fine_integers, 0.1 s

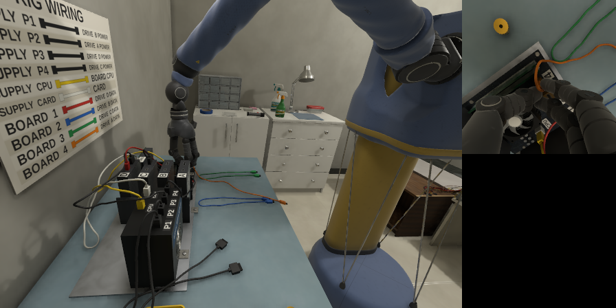R 86 -1008 863, 8 7 -99, 59 80 10, 0, tips 0 -6 174, 15 11 178, -15 2 175. Base. Camera 787 -902 1231, -91 9 -41, 7 100 7
8623,-100809,86295,9644,29276,1400,0,0,-624,17387,1517,1103,17754,-1517,157,17509,0,0,0

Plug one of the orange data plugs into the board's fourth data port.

8661,-100722,85806,9651,29224,1396,0,0,76,16887,1517,203,17254,-1517,57,17309,2,1,-2
